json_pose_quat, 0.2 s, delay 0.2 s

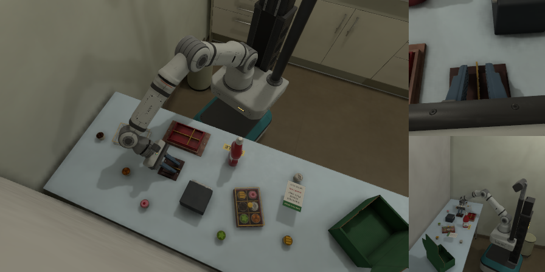R 657 106 727, -25 72 -65, 95 31 -1, 24. Base. Camera 841 390 1618, -37 -28 -88, -65 76 3
{"arm": {"position": [0.657, 0.106, 0.727], "rotation": [0.343, -0.533, -0.735, -0.243], "gripper": 0.024}, "base": [0.000, 0.000, 0.000]}

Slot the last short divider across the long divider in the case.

{"arm": {"position": [0.657, 0.106, 0.723], "rotation": [0.345, -0.531, -0.734, -0.246], "gripper": 0.000}}
